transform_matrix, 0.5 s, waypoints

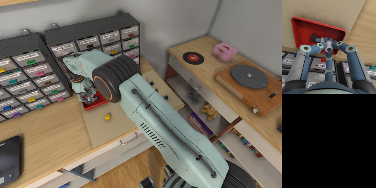R 605 228 66, 1 0 -100, 27 96 0, 16, tips 0 -16 146, 14 8 146, -13 8 147. Base. Head -28 52. Camera 42 175 693, 55 -29 -78, -47 -88 0
matrix: -0.962 0.272 0.010 0.605 0.272 0.962 0.001 0.228 -0.009 0.004 -1.000 0.066; gripper: 0.016; thumb: 0.000 -0.016 0.146; index: 0.014 0.008 0.146; middle: -0.013 0.008 0.147
base: 0.000 0.000 0.000
head: -0.486 0.901

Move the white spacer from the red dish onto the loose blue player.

matrix: -0.962 0.272 0.013 0.578 0.272 0.962 0.008 0.216 -0.010 0.011 -1.000 0.113; gripper: 0.001; thumb: 0.000 -0.009 0.143; index: 0.005 0.003 0.142; middle: -0.003 0.002 0.141
